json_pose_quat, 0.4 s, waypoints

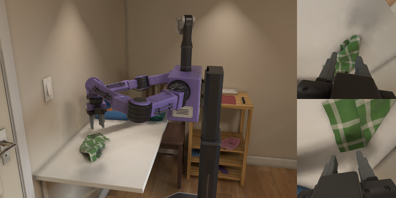R 593 40 852, 0 0 -100, 72 69 0, 46. L 462 316 972, 0 0 -100, 82 57 0, 44. Base. Camera -71 1509 1526, 21 -93 -31, -98 -22 0
{"right": {"position": [0.593, 0.040, 0.852], "rotation": [0.002, 0.393, 0.919, -0.001], "gripper": 0.046}, "left": {"position": [0.462, 0.316, 0.972], "rotation": [0.002, 0.462, 0.887, 0.000], "gripper": 0.044}, "base": [0.000, 0.000, 0.000]}

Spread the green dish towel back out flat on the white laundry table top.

{"right": {"position": [0.594, 0.049, 0.792], "rotation": [0.001, 0.375, 0.927, 0.002]}, "left": {"position": [0.463, 0.316, 0.972]}}
